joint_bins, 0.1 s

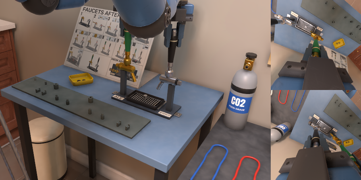R joints -13 41 70 0 -110 149, 642 -90 1097, 0 0 -100, -69 72 0, 27. L joints -14 41 69 0 -110 -149, 641 80 1098, 0 0 -100, -30 95 0, 27. Torso joints 831. Base. Camera -143 -435 1360, 76 46 -46, 54 -84 4

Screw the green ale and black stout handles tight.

128 128 128 128 128 138 104 128 128 128 128 128 120 104 128 128 128 128
